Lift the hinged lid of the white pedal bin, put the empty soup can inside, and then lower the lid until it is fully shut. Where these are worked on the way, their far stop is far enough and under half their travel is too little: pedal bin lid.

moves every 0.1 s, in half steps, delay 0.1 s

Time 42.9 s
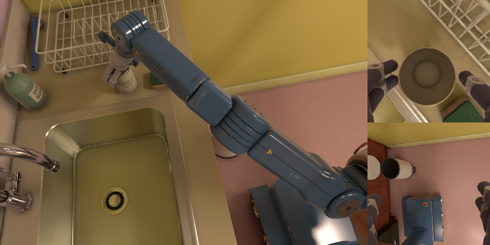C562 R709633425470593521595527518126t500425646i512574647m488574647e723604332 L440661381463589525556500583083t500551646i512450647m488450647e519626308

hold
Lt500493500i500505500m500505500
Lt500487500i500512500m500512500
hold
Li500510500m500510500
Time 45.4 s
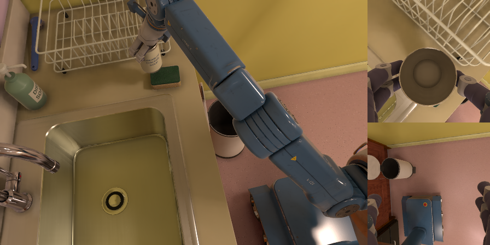C562 R709633425470593521595526518126t500425646i512574647m488574647e723604332 L469642388466589531565498576059t500538645i512462646m488462646e533610300

L605502530501514494500
L604514538502514495500
L595526543502514495500
L584540547502514495500
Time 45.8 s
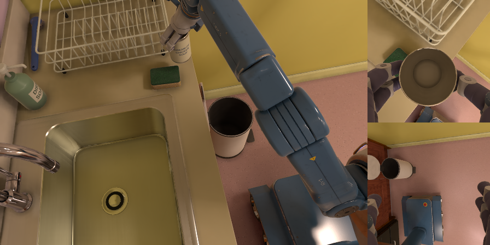C562 R709633425470593521595526518126t500425646i512574647m488574647e723604332 L490643396472590534572496570059t500538645i512462646m488462646e541604299

L578554550504514495500
L568566553503514497500
L559574550503512497500
L548582550503512497500
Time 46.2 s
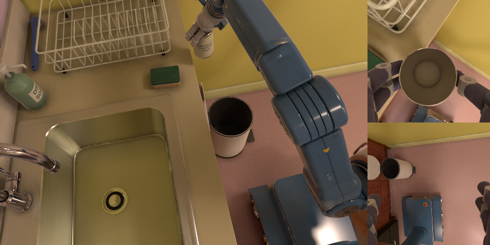C562 R709633425470593521595526518126t500425646i512574647m488574647e723604332 L506655407477590538578493562059t500538645i512462646m488462646e547603305

L540590548503512497500
L531594544503512499500
L525596542503510499500
L523600541500510500500
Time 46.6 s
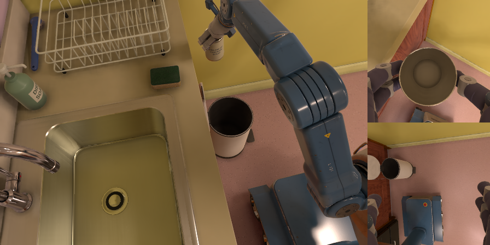C562 R709633425470593521595526518126t500425646i512574647m488574647e723604332 L514674418482590541583492555059t500538645i512462646m488462646e549606315

L520600538500510500500
L518602534502508501500
L517602532502508501500
L516602529502508501500
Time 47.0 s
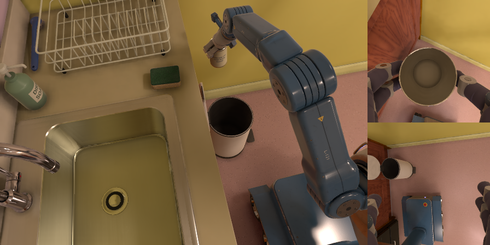C562 R709633425470593521595527518126t500425646i512574647m488574647e723604332 L519695427484590542586492550059t500538645i512462646m488462646e549613327

L515602526502508501500
L514602524502508501500
L513604521499506502500
L512604518499506502500
